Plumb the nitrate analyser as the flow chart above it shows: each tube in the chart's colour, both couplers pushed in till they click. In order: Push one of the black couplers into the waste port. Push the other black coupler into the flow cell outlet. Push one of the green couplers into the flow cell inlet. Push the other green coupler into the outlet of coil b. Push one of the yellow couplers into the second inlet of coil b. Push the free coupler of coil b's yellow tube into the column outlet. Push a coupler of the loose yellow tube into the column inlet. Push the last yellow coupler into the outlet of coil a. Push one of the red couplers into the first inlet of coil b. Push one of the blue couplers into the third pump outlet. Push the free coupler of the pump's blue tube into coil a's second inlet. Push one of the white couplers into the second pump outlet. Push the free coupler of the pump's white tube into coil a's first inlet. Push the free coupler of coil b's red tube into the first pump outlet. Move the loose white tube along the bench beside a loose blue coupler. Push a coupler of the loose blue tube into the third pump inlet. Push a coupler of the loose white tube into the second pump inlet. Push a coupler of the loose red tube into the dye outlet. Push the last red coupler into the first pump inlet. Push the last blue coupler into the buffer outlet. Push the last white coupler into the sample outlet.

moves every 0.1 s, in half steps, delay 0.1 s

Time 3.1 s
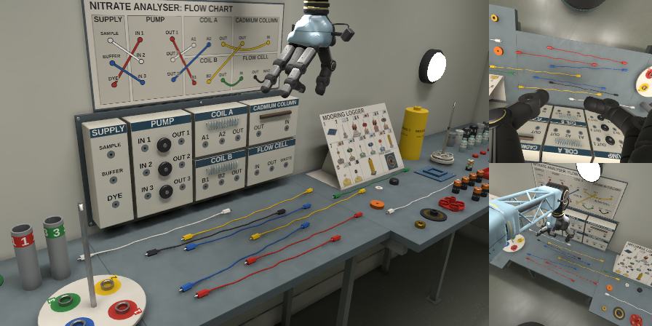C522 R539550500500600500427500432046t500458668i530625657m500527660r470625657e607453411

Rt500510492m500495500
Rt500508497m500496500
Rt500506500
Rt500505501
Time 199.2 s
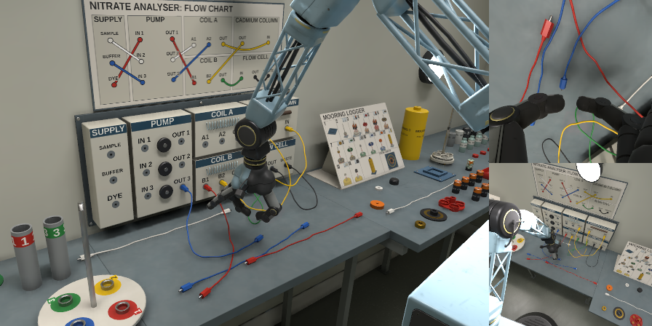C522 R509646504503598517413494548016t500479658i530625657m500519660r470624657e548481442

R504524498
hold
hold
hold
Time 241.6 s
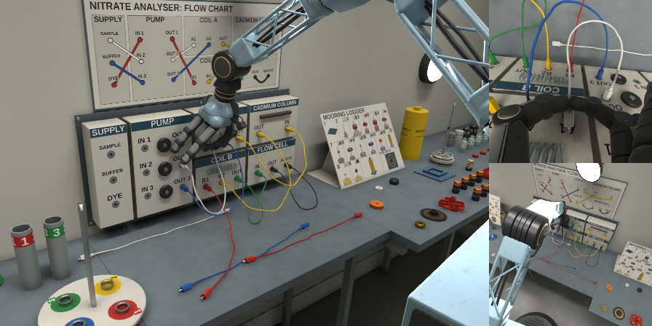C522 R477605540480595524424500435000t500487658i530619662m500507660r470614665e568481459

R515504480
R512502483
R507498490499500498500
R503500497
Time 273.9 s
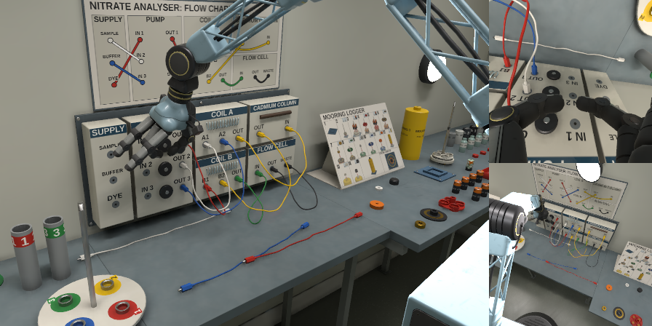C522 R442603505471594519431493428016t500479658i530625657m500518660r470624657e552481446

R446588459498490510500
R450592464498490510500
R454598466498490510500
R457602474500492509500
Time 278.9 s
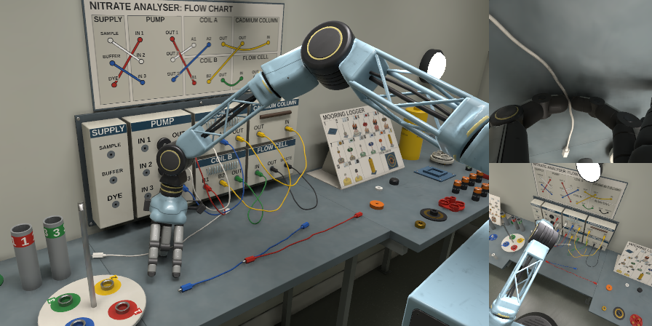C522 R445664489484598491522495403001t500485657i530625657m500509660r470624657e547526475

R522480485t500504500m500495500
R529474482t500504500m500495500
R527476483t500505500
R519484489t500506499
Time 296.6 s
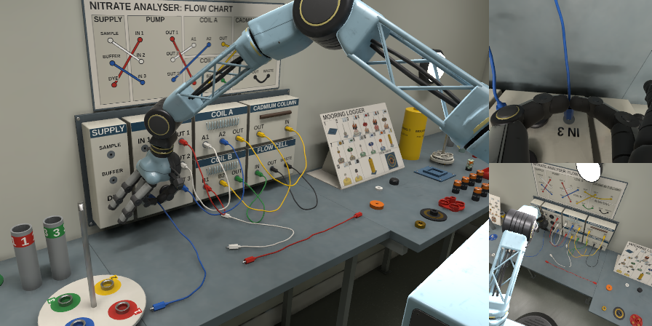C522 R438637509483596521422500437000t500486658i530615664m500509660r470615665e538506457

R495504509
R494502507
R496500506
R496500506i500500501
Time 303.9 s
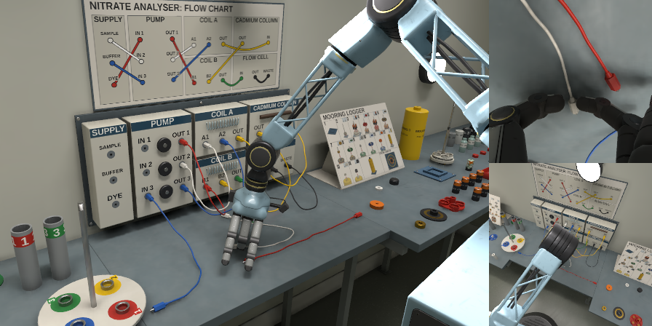C522 R500663496483598497489494401016t500479658i530624657m500519660r470625657e581503481

R500512500
R500504500
hold
hold
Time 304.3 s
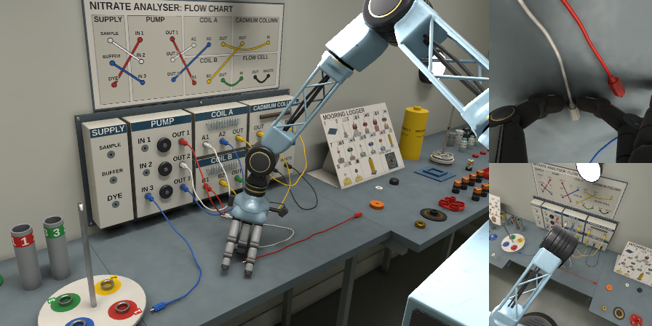C522 R500664496483598497489495401015t500480657i530624657m500519660r470625657e580503481

Rt500502501m500497500
Rt500504501m500495500
Rm500495500
Rt500504501m500495500
Rm500495500
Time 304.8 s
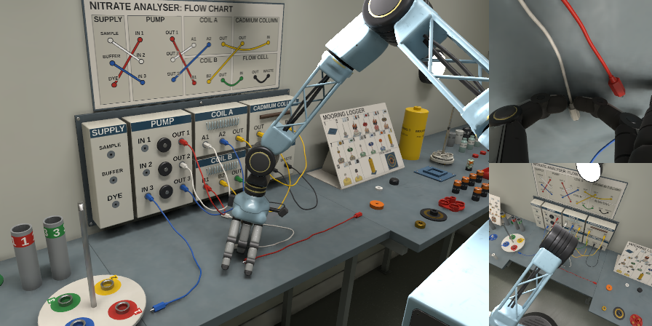C522 R500664496483598497489495401006t500484657i530624657m500513660r470625657e580503481

Rt500503500m500495500
Rt500503500m500495500
Rt500504500m500500499
Rt500499500m500499499
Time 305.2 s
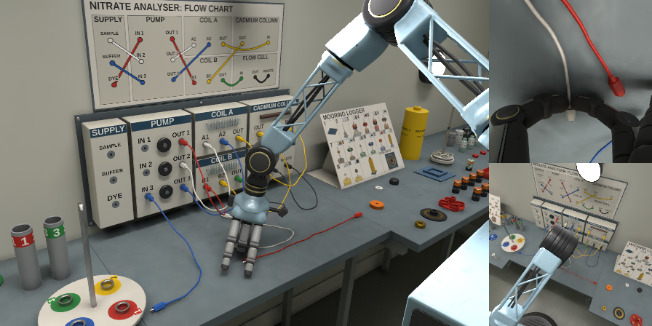C522 R500664496483598497489495401000t500486658i530624657m500510661r470625657e580503481

Rt500502499i500498501m500494497r500499501
Ri500497502r500498502
Rt500502499i500496503r500497503
R500498500i500497503
R500490500i500497503r500498502
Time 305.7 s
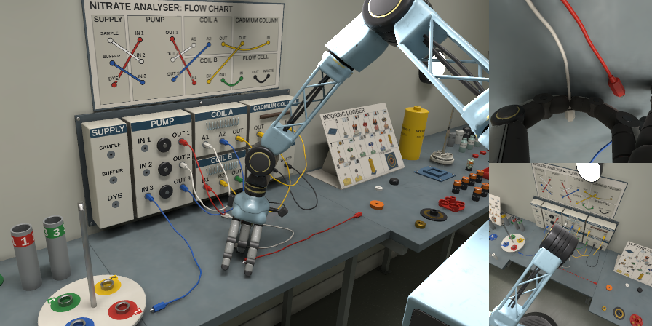C522 R500664496483598497489495401000t500486657i530621660m500509660r470623659e580503481

R500478500
R500462500i500498502
R500458500i500498502r500499501
R499464498i500498501r500499501
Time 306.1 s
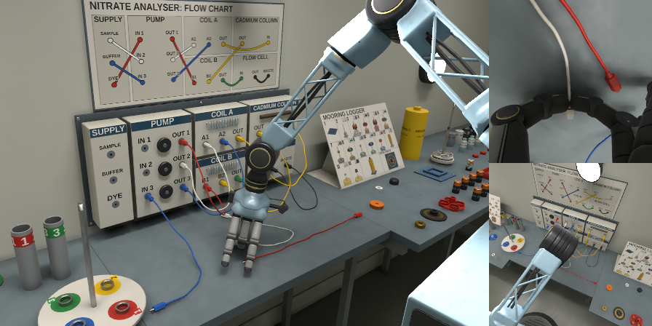C522 R500659496482598497489495401000t500486657i530619662m500509660r470621661e583499480

R502478499i500501499
Rr500499501
hold
hold
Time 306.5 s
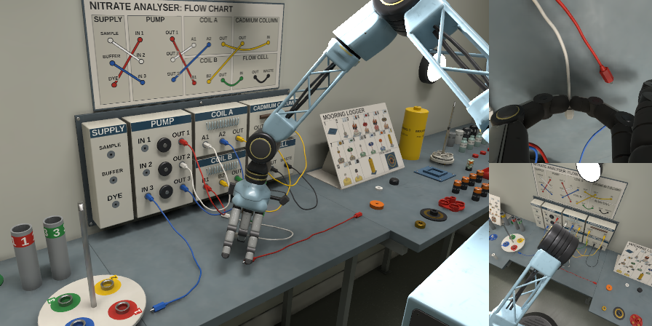C522 R500655496482598497489495401000t500486657i530616665m500509660r470620661e584498479

hold
R499488489
R499474478
R498452461
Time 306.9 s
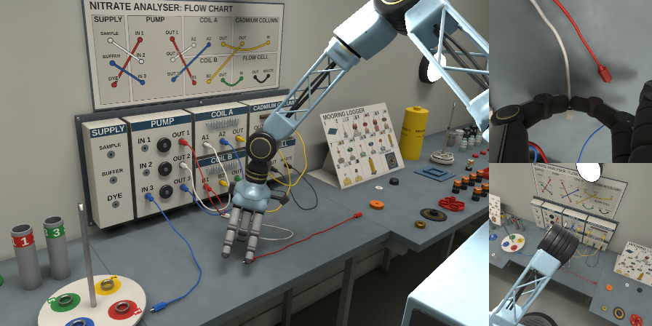C522 R500652494482598497489495401000t500486657i530616664m500509660r470620661e584495478

R497436446
R497420435500502500500
R499414430e519430447
R498412428500506500500e519430441
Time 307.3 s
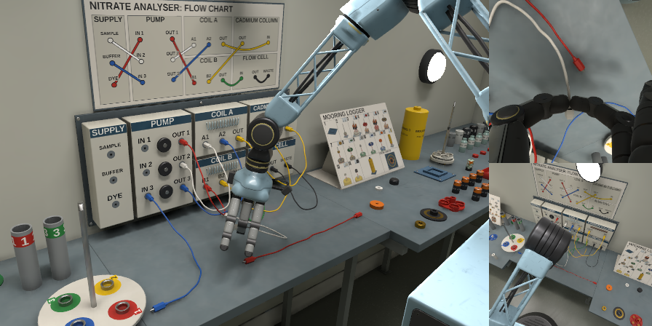C522 R500637482482598497488495401000t500486657i530616664m500509660r470620661e586482467

R496414429500510500500e515430432
R493412428500512500500
R493412428499514498500i500504497
R494412430499516498500r500501499
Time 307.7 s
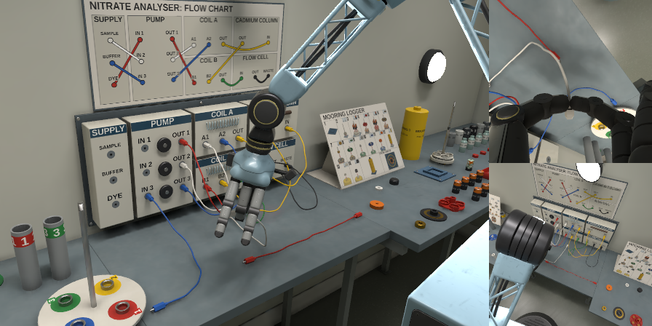C522 R499619467482598500480496402000t500486657i530617664m500509660r470620661e589467452

R491412429502516499500
R491412427502516499500i500502498
R490412430502516499500
R488412431500516500500
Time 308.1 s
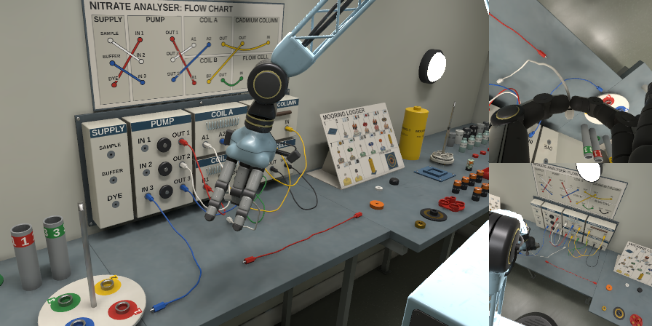C522 R498601453482598504468498405000t500486657i530620661m500509660r470618663e592454432

R486410432501518502500i500498501
R484410432501518502500
R481412434502518499500
R472412440502518499500
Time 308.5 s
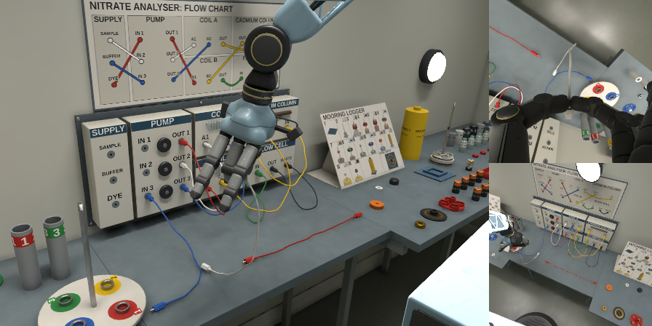C522 R495583439482598508456499410000t500486657i530618662m500509660r470618663e597446412

R462414451501518502500
R444438488501518502500
R430472530501518502500
R430512568501518502500
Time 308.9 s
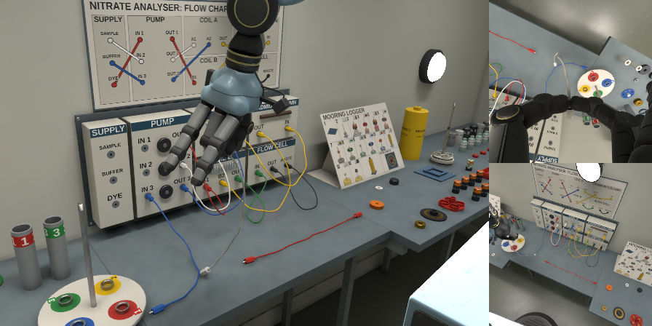C522 R484570435482598512445500417000t500486657i530618662m500509660r470618663e595445408

R441536582503518503500
R451550584503518503500
R450556587503518503500
R451558589503516503500
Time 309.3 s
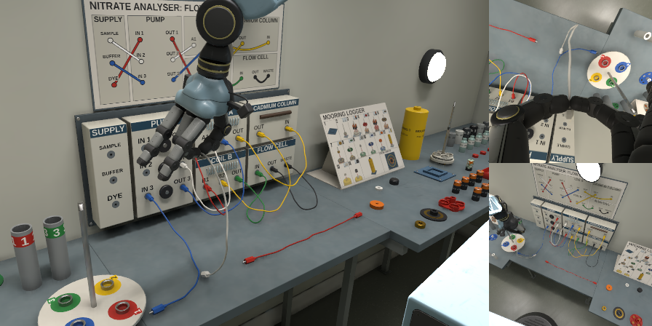C522 R472579452483597515434500425000t500486657i530618662m500509660r470618663e582453423

R452558586504516505500
R454560585504514505500e446548560
R453560584504514505500e448552559
R454562585504512505500e446554556
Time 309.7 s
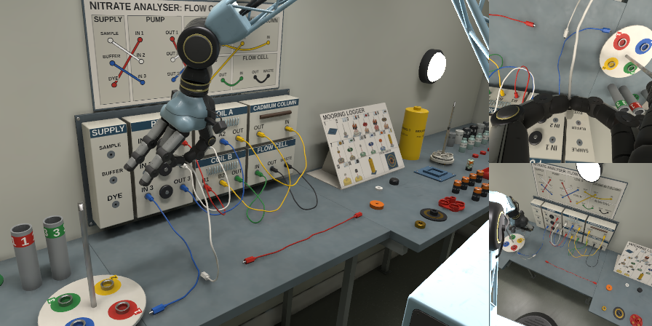C522 R462590469483597518426500432000t500486657i530618662m500509660r470618663e570463436

R454562585504512505500e446558549
R453562584e448562549
R454562585502504504500
R454562585
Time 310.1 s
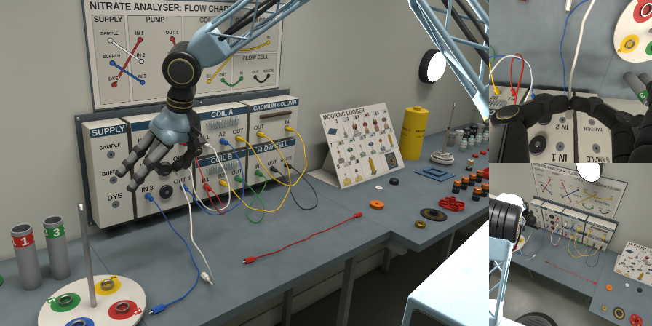C522 R452603486483596520422500437000t500486657i530618662m500509660r470618663e560476446

R453562584
R455560578503500501500
R460554571
R470540554m500495497
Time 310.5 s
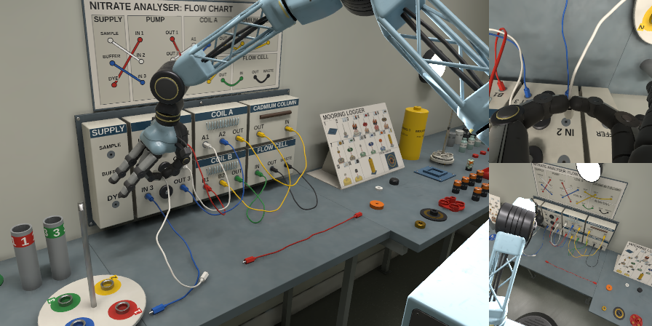C522 R443615502483596521422500438000t500486657i530618662m500509660r470618663e550491456

R482528537
R491514519
hold
Ri500499501
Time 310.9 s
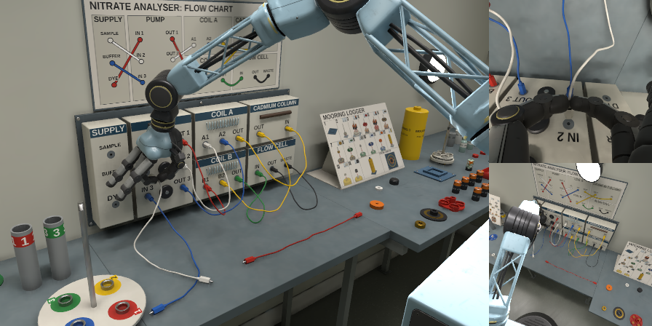C522 R440618507483596521422500437000t500486657i530618662m500509660r470618663e548496458

Rr500502498
Ri500498502r500501499
hold
hold
R499496503503500501500i500499501
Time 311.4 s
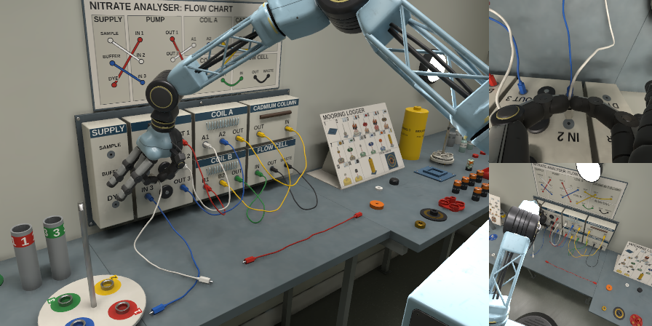C522 R440618507483596521422500437000t500486657i530616664m500509660r470616664e548496458

R494494507506500504500
R491494509505500506500
R492500510
R494506511
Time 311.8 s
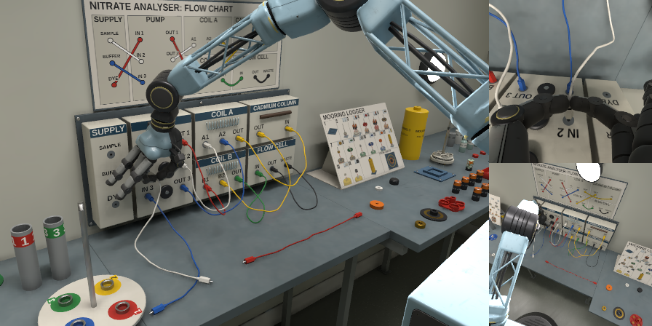C522 R438618508480595524422499437000t500486657i530616665m500509660r470616664e548496457

R493508510
R493504508502500499500
R494504507
R496502506
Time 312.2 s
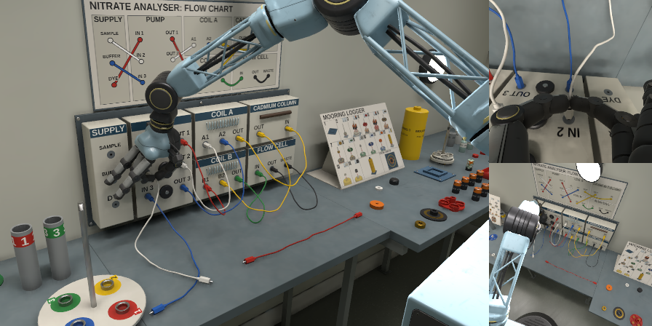C522 R437619510480595525422500437000t500486657i530616665m500509660r470616664e546498458

R496500506
R494496505500498500500
R493490503498494501500i500500499
R492490506498492501500i500501499r500504497
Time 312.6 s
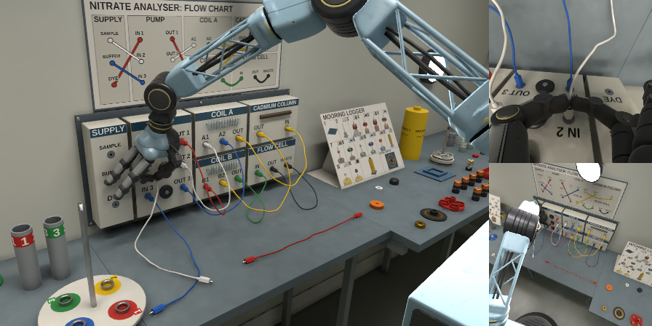C522 R436619510480595524423500437000t500486657i530615665m500509660r470616664e546498458

R492492510t500503498i500501499m500494497
R489496514t500504498m500493497r500503497
R487498515t500505498i500499501
R487496519m500492496r500501499
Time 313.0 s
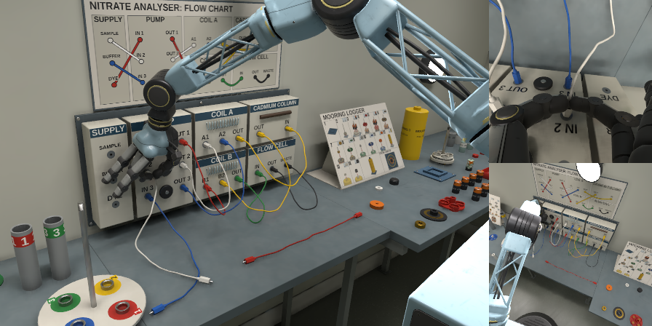C522 R435618510480595523424499434000t500485658i530616664m500508659r470617664e546500459

R483496521t500506497m500491496
R484496523500500500500
R481494522i500498501m500490495r500503497
R481490522t500507496m500489494
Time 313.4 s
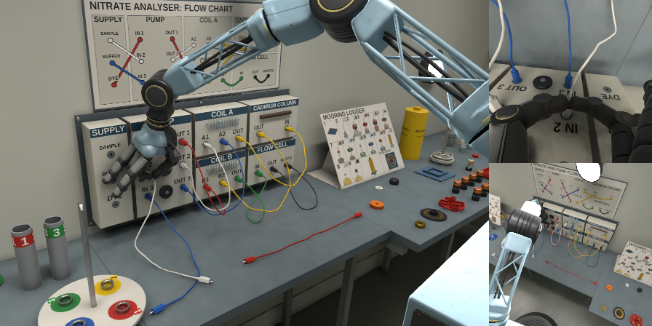C522 R435618511480595522424500435000t500485658i530615665m500508660r470616665e545501460

hold
R488492517t500509495i500499501m500488493r500504497
R496494506
R501494502t500510495i500498501m500487492r500504497
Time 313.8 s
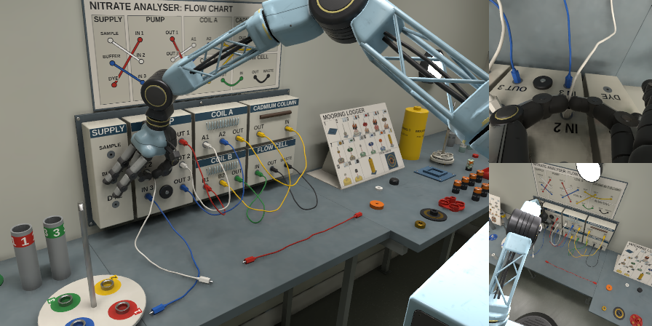C522 R435618511480595523424499435000t500485658i530613666m500508659r470614666e546500459

R501494502
Rt500511494i500498501m500485491
Ri500499501m500484490r500499500
R500500500t500511493i500499501m500483489
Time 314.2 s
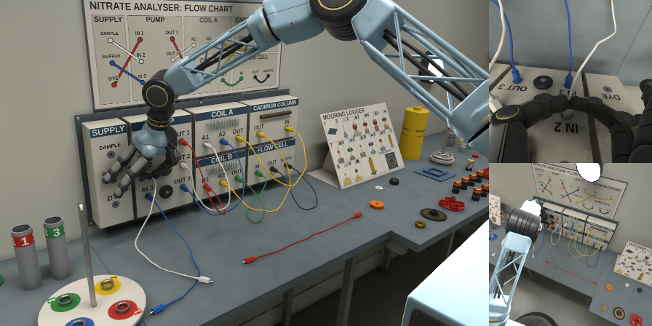C522 R435618511480595523424499435000t500486658i530611667m500508660r470617664e546500459

hold
Rt500512492i500498501m500481488r500494504
hold
Rt500513492i500498501m500480487r500493504
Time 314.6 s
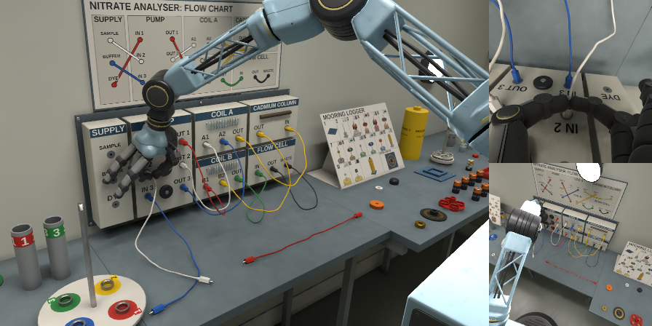C522 R435618511480595523424499435000t500486658i530609668m500508660r470613666e546500459

Rt500512492i500500501m500482488r500498502
Rt500505496i500507496m500492494r500506496
Rt500497499i500513490m500505499r500513491
Rt500493500i500512490m500511500r500513489
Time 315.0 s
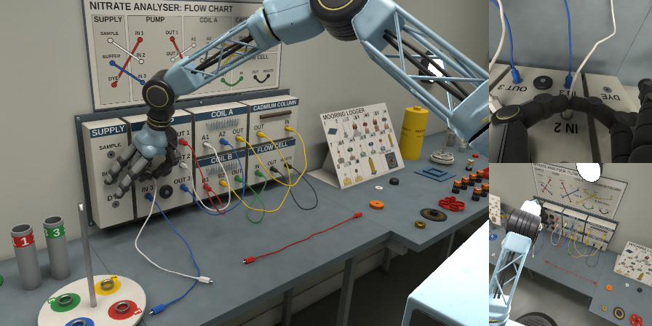C522 R435618511480595523424499435000t500486658i530613667m500508660r470613667e546500459

Rt500493500i500510492m500512501r500509492
Rm500508501
Rt500498500m500503500r500503497
Rr500503497
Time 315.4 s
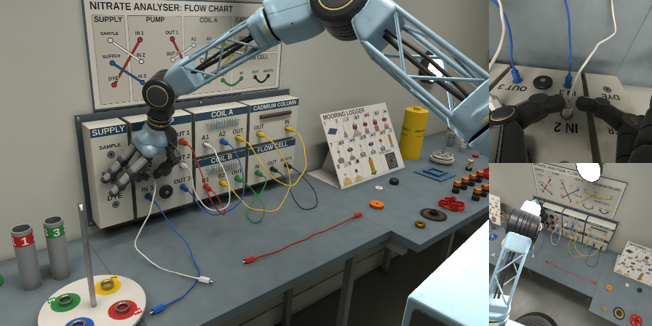C522 R435618511479595523424499435017t500479658i530625657m500519660r470619662e546500459

Rm500499500r500503497
Rr500506495
R502492499r500507494
R505478496r500507493
R515462484499496498500r500503497
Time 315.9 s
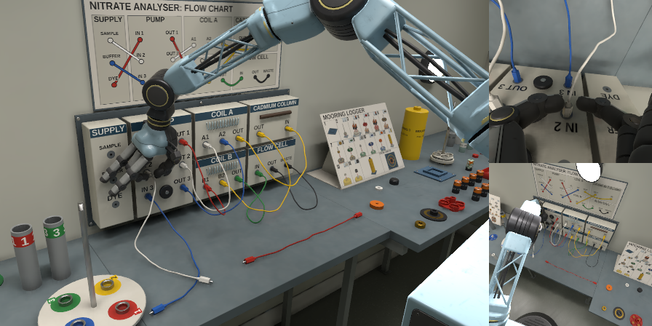C522 R435617511480595523424499435016t500479658i530625657m500518660r470623658e547499459

R533450467500488496500r500502498
R555456452499478494500
R577474442498466492500r500504496
R592492442495458489500
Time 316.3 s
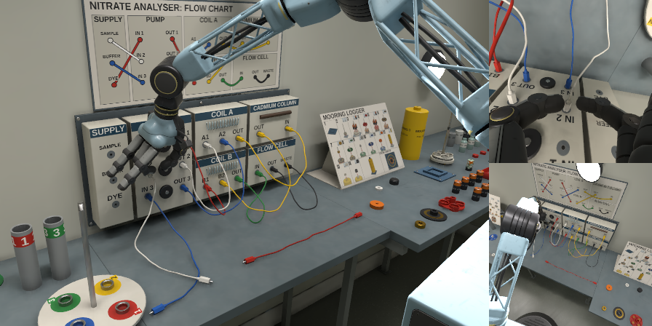C522 R446608502480596520435502424016t500479658i530625657m500518660r470622659e556487457

R598502441494450487500
R599504443494446487500r500504496
R599508443492442488500e588480528
R599512448493440490500e588490534
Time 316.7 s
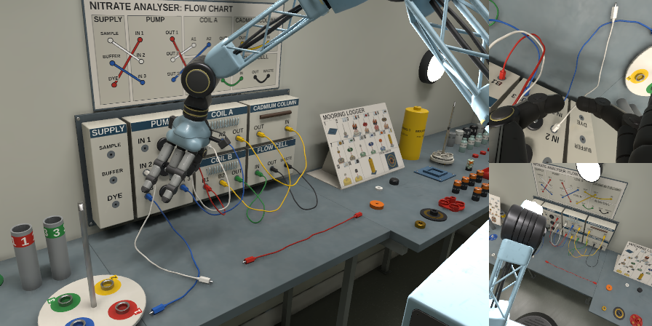C522 R466609490482598510467504406016t500479658i530625657m500518660r470622660e573479459

R602520453491440491500
R602532457490440493500
R599546465491440495500
R594560479492442497500
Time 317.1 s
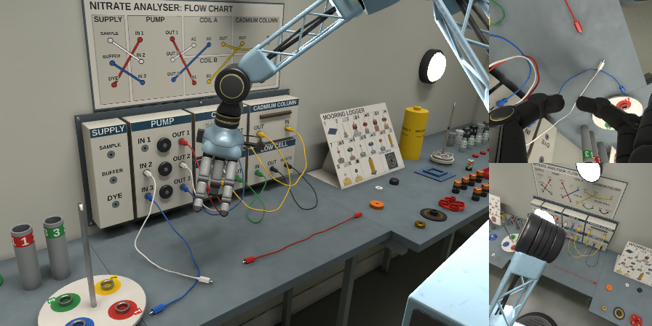C522 R486615482484599499509500400016t500479658i530625657m500518660r470622660e590480466

R586572491490446498500
R578584501491452500500
R570592509492456502500
R560592512494466501500
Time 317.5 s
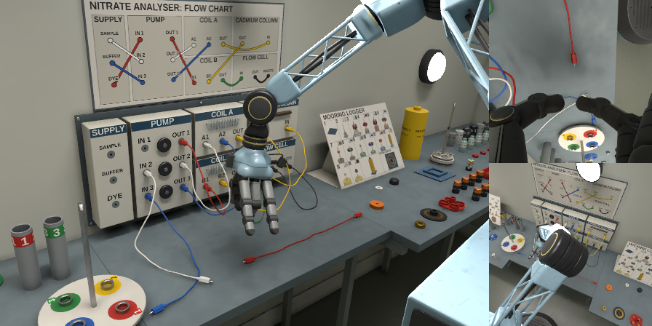C522 R503631481487598489544496410016t500479658i530625657m500518660r470622660e603492479

R552590511497482499500
R539578508
R521556503
R510534502
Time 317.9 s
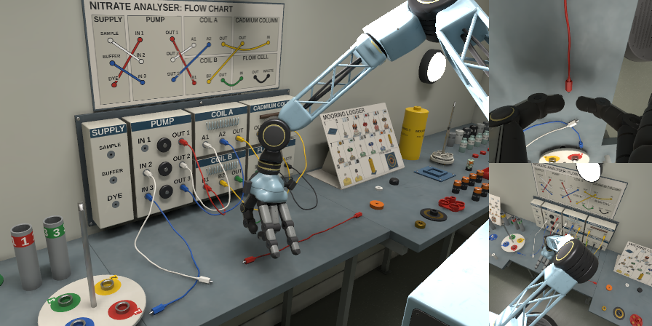C522 R511647483488598486551494414016t500479658i530625657m500518660r470622660e604501485

R503514501e501512506
Re506506504
hold
hold
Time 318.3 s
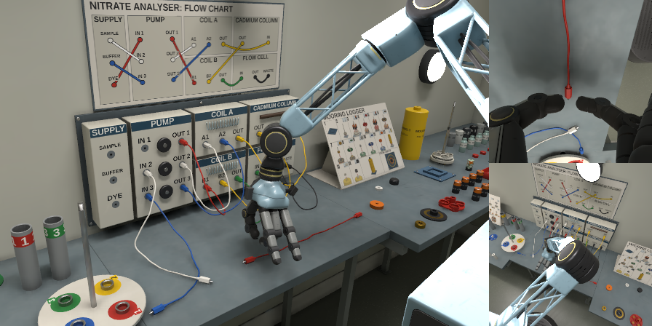C522 R511649483488598486551494414016t500479658i530625657m500518660r470622660e605502486

hold
R500508500
R498518501
R496534500500498500500
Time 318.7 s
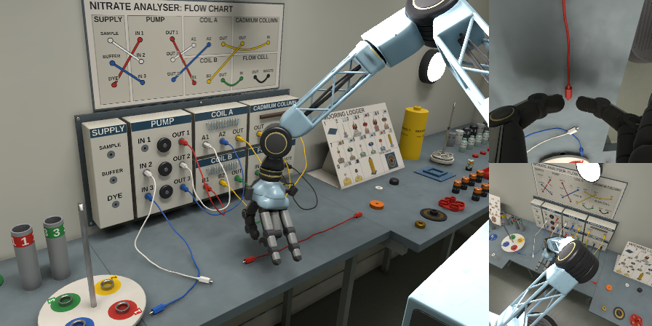C522 R511651483488598486551494414016t500479658i530625657m500518660r470622660e604504487

R495546498
R495552498
R495552498
R497538499
